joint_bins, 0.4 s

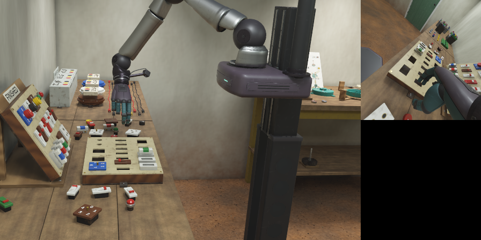R joints 41 66 15 82 20 56 -139, 480 -152 108, 1 0 -100, -2 100 0, 45, tips 14 16 124, 23 77 125, 6 77 125, -10 40 66, -21 39 60. Torso joints 848. Base. Camera 549 1355 559, -18 -94 -28, -98 17 6

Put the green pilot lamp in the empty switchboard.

137 162 122 58 118 169 127 121 128 128 128 128 128 128 128 128 128 128 128 128 128 128 128 128 128 128 128
